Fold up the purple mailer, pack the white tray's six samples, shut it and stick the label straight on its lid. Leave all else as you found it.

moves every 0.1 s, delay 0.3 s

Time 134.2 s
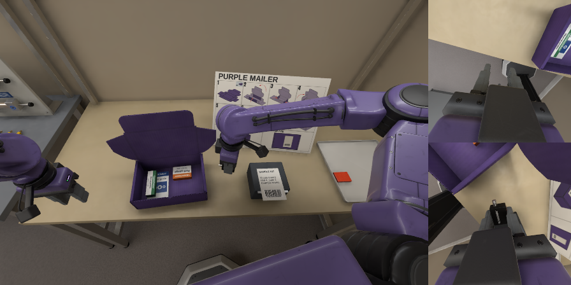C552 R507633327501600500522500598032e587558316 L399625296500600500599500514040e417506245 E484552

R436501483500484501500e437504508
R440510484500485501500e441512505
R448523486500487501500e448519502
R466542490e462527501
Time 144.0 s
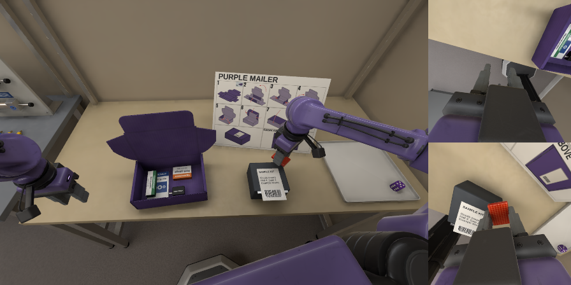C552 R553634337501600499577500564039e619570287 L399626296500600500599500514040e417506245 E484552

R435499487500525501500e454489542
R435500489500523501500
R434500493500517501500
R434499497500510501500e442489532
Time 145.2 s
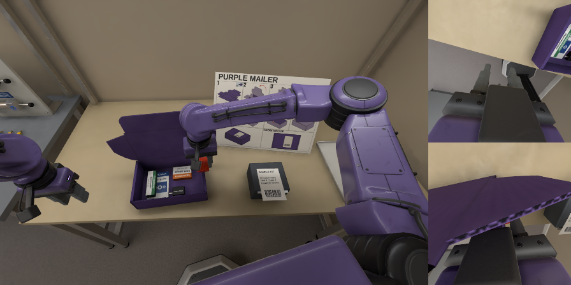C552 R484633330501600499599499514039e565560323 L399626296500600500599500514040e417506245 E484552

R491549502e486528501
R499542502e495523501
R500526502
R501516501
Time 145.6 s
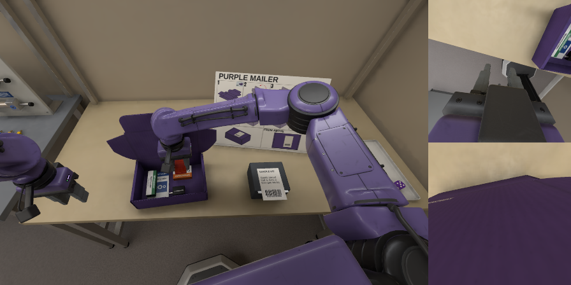C552 R467641331501600499599499514039e547565324 L399626296500600501599500514040e418506245 E484552

R500507501
hold
hold
R501501501500500500511
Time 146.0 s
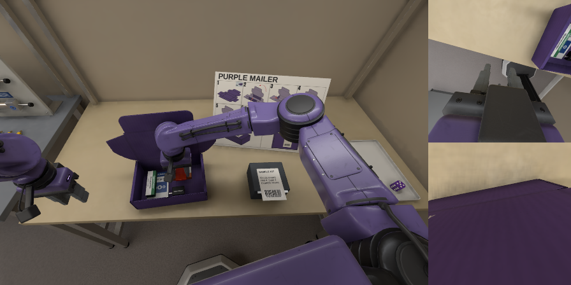C552 R465652331500600500599500514039e545571324 L399626296500600500599500514040e417506245 E484552

hold
R500501500
R500500500
R500496500
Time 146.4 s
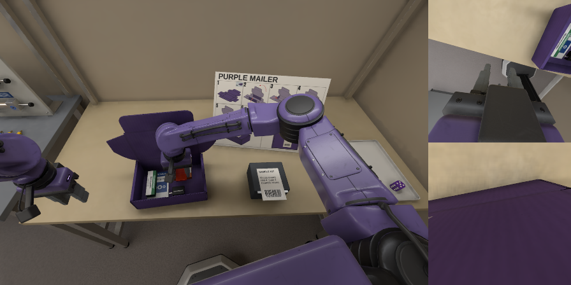C552 R466653331500600500599500514050e545572324 L399626296500600500599500514040e417506245 E484552

R500477500
R502456500e508476500
R515446499e522470500
R531452498499499499500e536473499
R549469498499498499500e551481498
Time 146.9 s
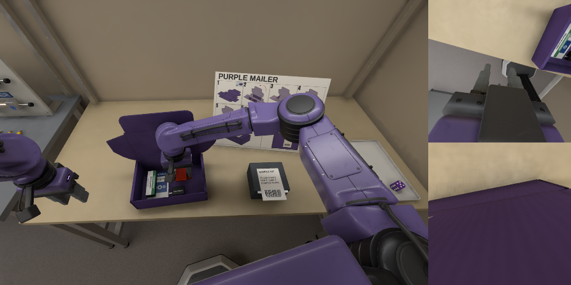C552 R466651331500600500599500514050e545570324 L399626296500600500599500514040e417506245 E484552

R561485498499497499497e561490495
R568496497500497499500e566498491
R570500497499497499500e569500485
R570501497499497499500e567503480
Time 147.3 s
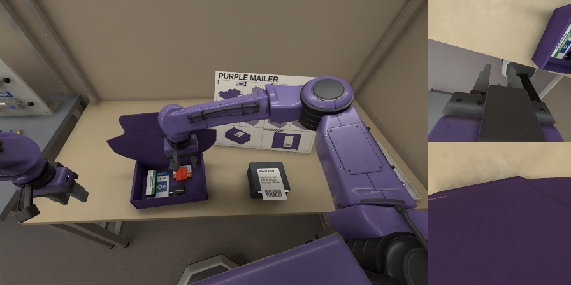C552 R474634331500600500599500515050e556560324 L399625296500600500599500514040e417506245 E484552

R570500497499497499500e566505474
R570500500500497499500e565507468
R570501504500497499497e559510464
R569501509499497499500e556512460
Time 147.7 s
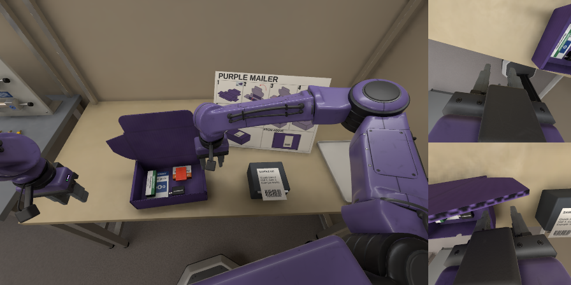C552 R497633330500600500598500519047e579560320 L399625296500600500599500514040e417506245 E484552

R569500512499497499500
R569500514499497499500
R569500514500497499500
R569501512500497499500
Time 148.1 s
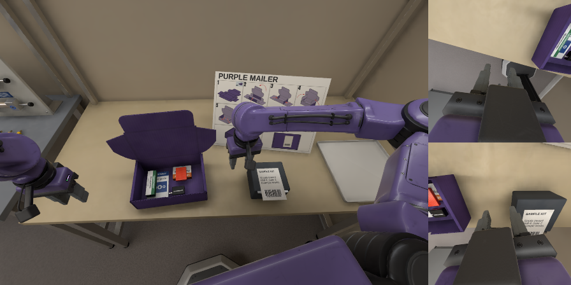C552 R521633331499600500597500522044e601564308 L399625296500600500599500514040e417506245 E484552

R569502508500497499500
R569502501500497499500
R570503495500497499500
R570504490500497499500
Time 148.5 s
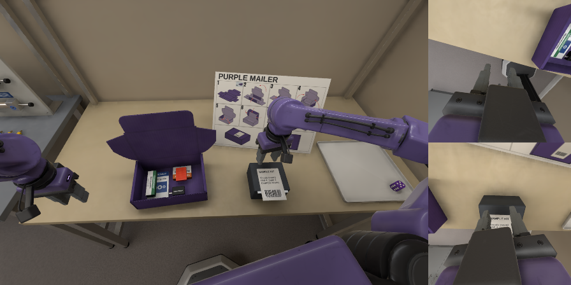C552 R545633336499600500597501526044e616568292 L399626296500600500599500514040e417506245 E484552

R570504489500497499500
R569504489500497499500
R569503489499497499500
R569504489499497499500e503508457
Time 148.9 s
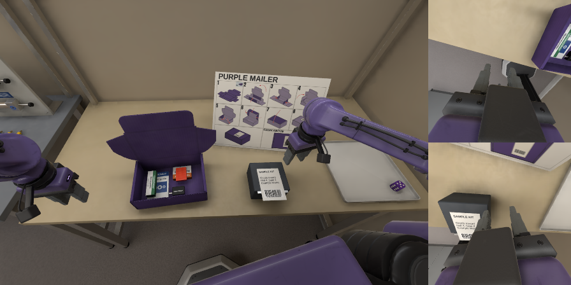C552 R569634336499600500596501530044e624574273 L399626296500600500599500514040e417506245 E484552

R570504488499497499500e500509463
R570504488500497499500e499507465
R570503488500497499500e497511473
R569503488500497499500
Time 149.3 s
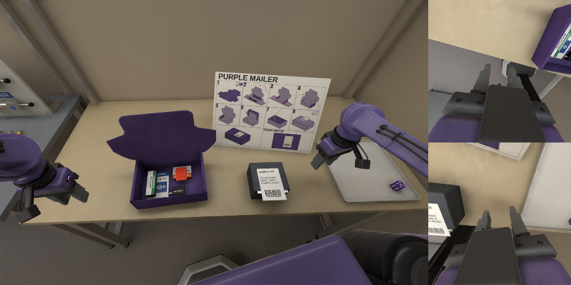C552 R592635332499600500594501533044e627579256 L399626296500600500599500514040e417506245 E484552

R569504489500497499500
R569504489500497499500
R569504489500497499500
R569503488500497499500
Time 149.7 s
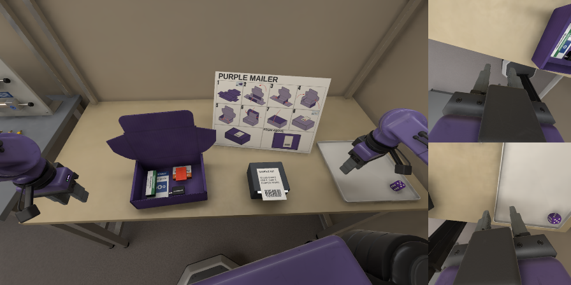C552 R616636328499600500593501537044e626582245 L399625296500600500599500514040e417506245 E484552

R569503488500497499500e499507503
R569503488500497499500e500506508
R565503489e501505513
R546503492500498499500
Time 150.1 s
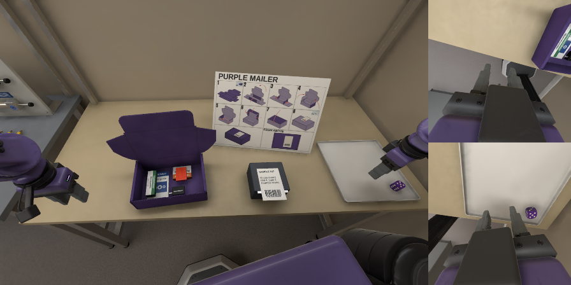C552 R640637325500600500592500540044e626584242 L399626296500600500599500514040e417506245 E484552

R524501496
hold
hold
hold
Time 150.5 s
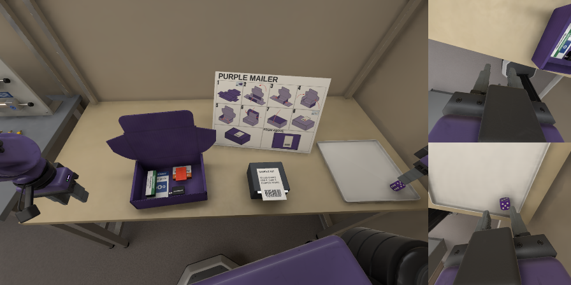C552 R662638321499600500590501543044e626585246 L399625296500600500599500514040e417506245 E484552

R500512499500503499500
R500524499500504499500
R500534499500504500500
R500535500500503500500
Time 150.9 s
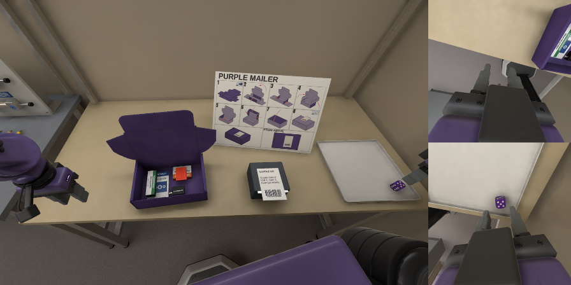C552 R664638321500600500590500544044e626585246 L399625296500600500599500514040e417506245 E484552

R500532500
R500528500e498508503
R500519500
R500511500
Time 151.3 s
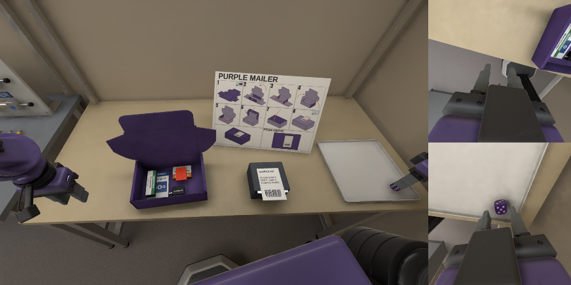C552 R663648321500600500592500540044e625587246 L399625296500600500599500514040e417506245 E484552

R500504499
hold
hold
R500500500500500500460
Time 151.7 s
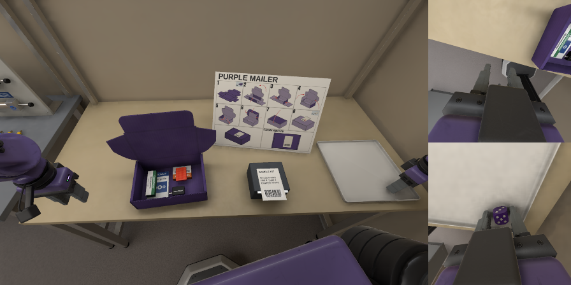C552 R664656321501600500592500539044e625589247 L399626296500600500599500514040e417506245 E484552

R500500500500500500460
R500500500500500500473
hold
hold
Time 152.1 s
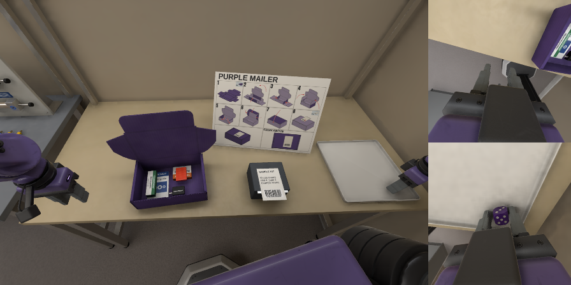C552 R664656321501600500592499539027e625589247 L399626296500600500599500514040e417506245 E484552

hold
R500489500
R498477500
R492461501
R483454503e501493493
R465461506499501500500
R449476509499502500500
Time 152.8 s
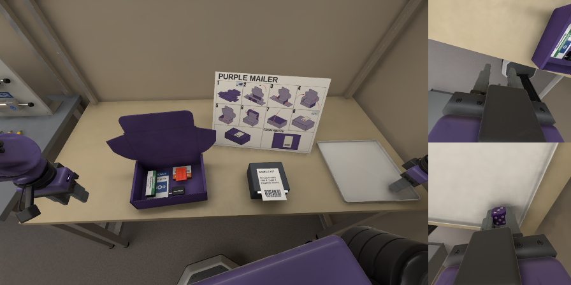C552 R663653321501600500592499539027e625588246 L399626296500600500599500514040e417506245 E484552

R437490510
R433495511500502501500
R432496511500502501500e501495500
R432496511500503501500e502494505
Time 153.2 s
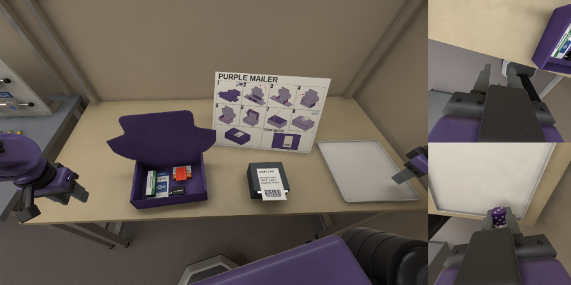C552 R654640322502600500592499538027e625586243 L399626296500600500599500514040e417506245 E484552

R432496511e502495512
R432496511500503501500
R432496511
R432496511500503501500
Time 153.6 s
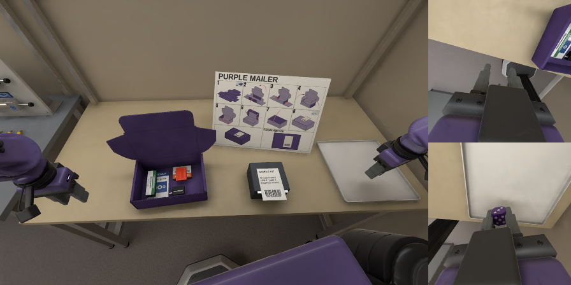C552 R631638326502600500594498535027e626584242 L399625296500600500599500514040e417506245 E484552

R432496511
R432496511500502501500
R432496511500502501500
R432496511500502501500
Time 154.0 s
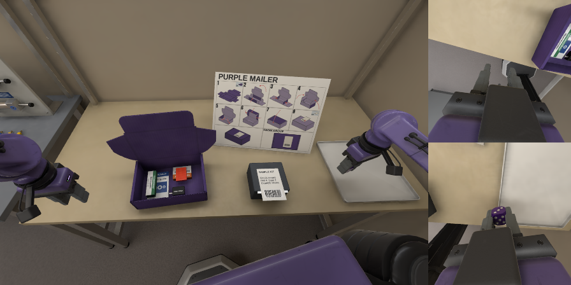C552 R608637330502600500595498532027e627581248 L399626296500600500599500514040e417506245 E484552

R432496511500502501500
R433496511500503501500
R433496510
R433496509500503501500
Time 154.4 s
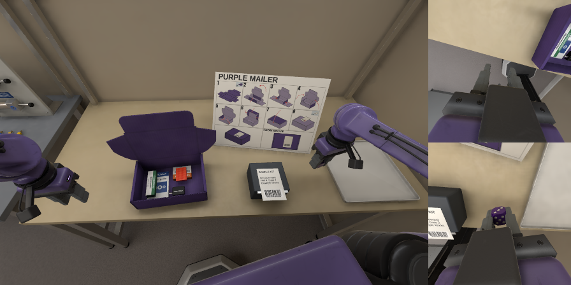C552 R584636334501600500595499530027e627576262 L399626296500600500599500514040e417506245 E484552

R432496504
R432497498500502501500
R433499491500502501500
R433500488500503501500e464489546
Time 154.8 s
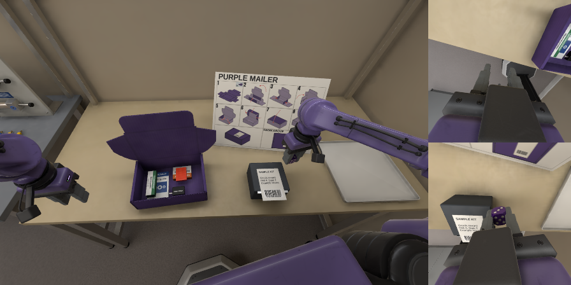C552 R561635337501600500596499527027e622571281 L399626296500600500599500514040e417506245 E484552

R433500486e461490544
R433499486500502500500e456489543
R433500486500502501500e449489541
R433499488501503501500e446489537
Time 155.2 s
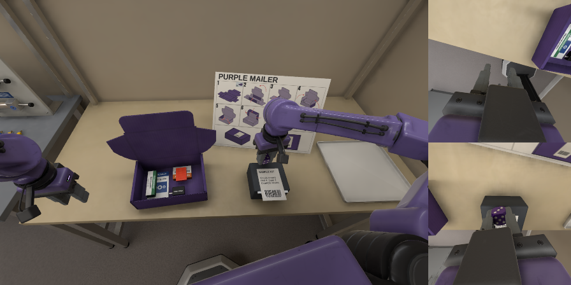C552 R537634335501600499597499524027e611566298 L399626296500600500599500514040e417506245 E484552

R432499489501503501500e443490533
R433499490e439492529
R432499491500502501500e438493524
R432499492500502501500e436496519
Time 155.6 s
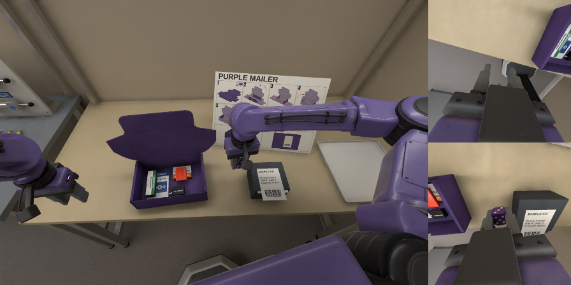C552 R514634330501600499598499521027e594562313 L399626296500600500599500514040e417506245 E484552

R432499492500503501500e435499514
R432499492e435499508
R432498492501503501500e434500503
R432500492e435502498
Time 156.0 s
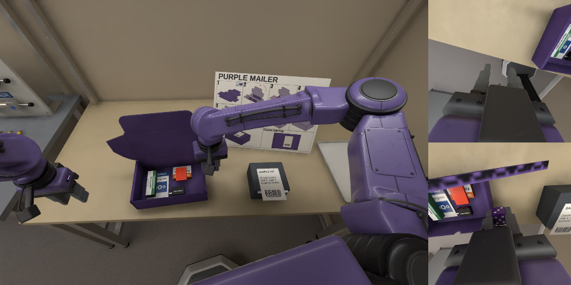C552 R491634327501600499598499519027e572559322 L399626296500600500599500514040e417506245 E484552

R435505492501503501500e436507494
R441516493e441514491
R458534495e459525493
R477548498e474530495
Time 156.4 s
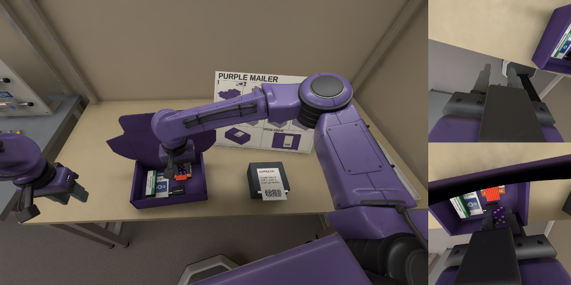C552 R468633324502600499599499515027e549559323 L399625296500600500599500514040e417506245 E484552

R493551500e489530498 Le500500501
R499542501e495523499
R501526502e498515499 Le500498502
R501516501
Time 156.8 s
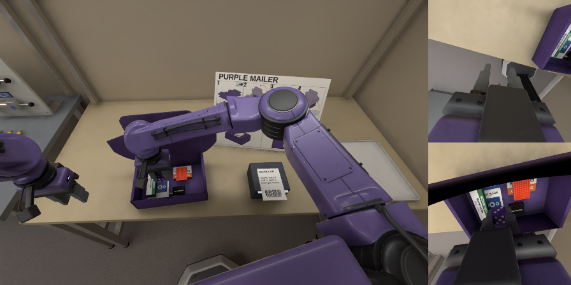C552 R452643321502600499599498514027e532566321 L399626296500600500599500514040e418506245 E484552

R500507500
hold
hold
hold
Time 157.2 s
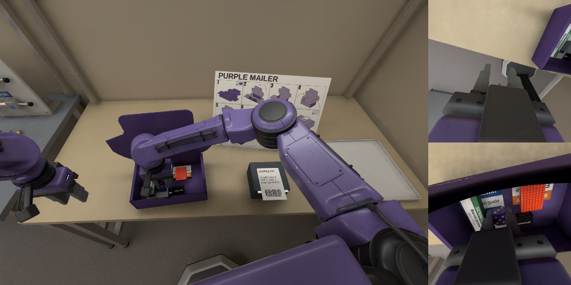C552 R451654321501600500599499514027e530572320 L399625296500600500599500514040e417506245 E484552

R500504500500500500511
hold
hold
hold
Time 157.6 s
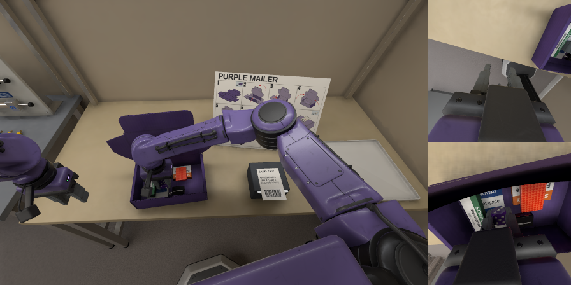C552 R451655322500600500599500514027e530573321 L399625296500600500599500514040e417506245 E484552

R500489501 L509502504
R500467501e503481501 L525505510
R505448501499501501500e513471503 L540508515e520502517
R515440500499503502500e525467506 L549509517e524503520
R530448499498506505500e543470508 L551509518e524502521
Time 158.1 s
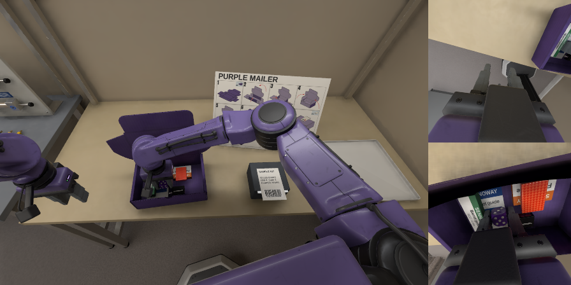C552 R451655321500600500599500514038e530573321 L399625297500600501599500514040e417506245 E484552

R544463498497509507500e561478508 L551510518
R555476497495511510497e577489506 L547514517
R561484497495511511500e584496500 L541520515
R564486497495512511500e588499491 L531520511
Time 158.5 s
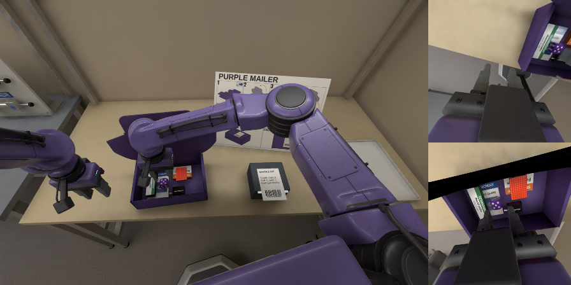C552 R455637322498600499599502511038e538562322 L414629302500600500599500514040e425508252 E484552

R563488497495512511500e587502482 L518514506
R563488497495512511500e585508473
R562487497495512511500e585510463
R563487497495512511497e581514453
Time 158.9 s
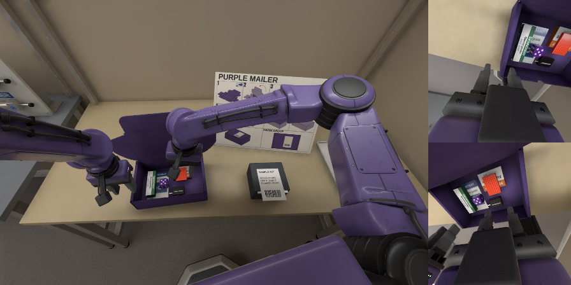C552 R474630321484599496599516497035e566560323 L428635308500600500599500514040e433511259 E484552

R562486499494513512500e576516443
R553483503489515514500
R536478509482517518500
R517475516475518521500
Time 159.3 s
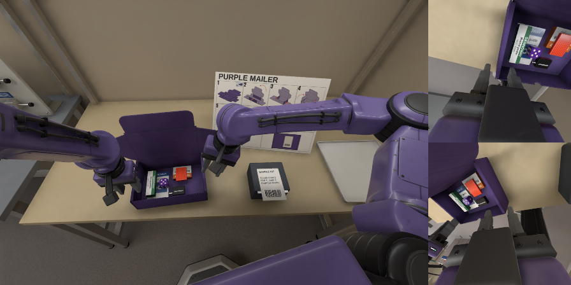C552 R496625320469595494594529482032e596563312 L430636308500600500599500514040e434512260 E484552

R500473521472518522500
R490473525470518522500
R485472526470517522500
R485471526470517523500
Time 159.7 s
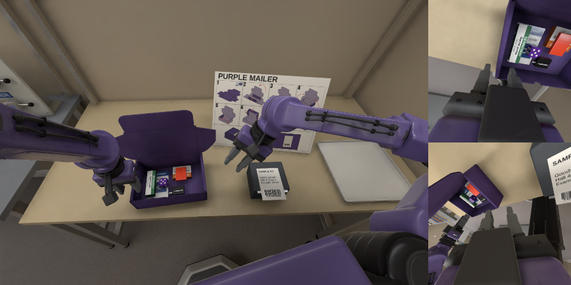C552 R510618323449585486581541458032e614567294 L430636308500600500599500514040e433512260 E484552

R485470526471517523500
R485470528471518523500
R485471529471518523500
R484471530470518523500
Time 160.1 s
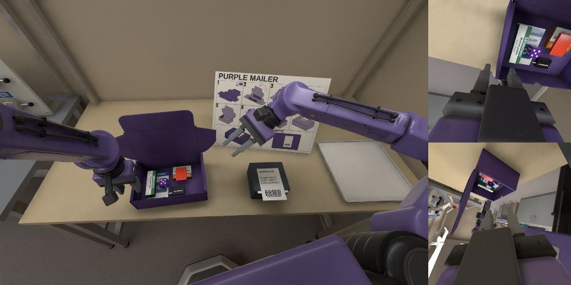C552 R507608331425560472558539429032e614568294 L430636308500600500599500514040e434512260 E484552

R482470530470518523500
R472473525474516521500e489512512
R458480516480512516500e483512519
R456489507488507510500e482512519
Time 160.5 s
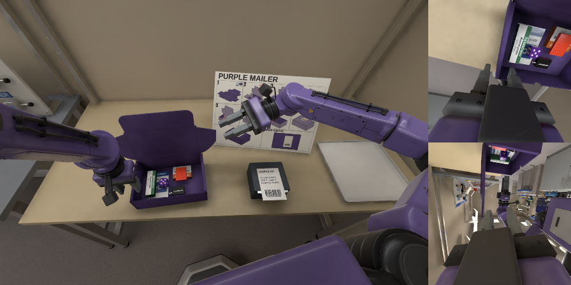C552 R501598341407528474532522408032e612570297 L430636308500600500599500514040e434512260 E484552

R470495502494504505500e487507513
hold
hold
hold
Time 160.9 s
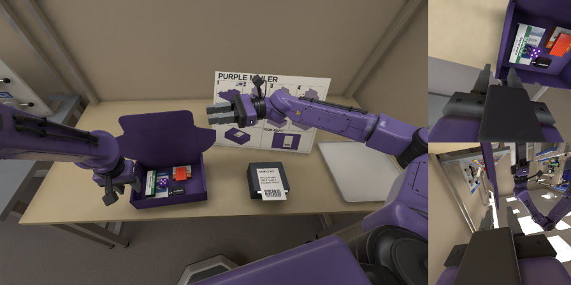C552 R489590347401502485515501401032e607574303 L430636308500600500599500514040e434512260 E484552

hold
R481498497498499500500 L499517499499500500500
R466496494497499500500 L498532498499499500496
R465496494497499500500 L499534498
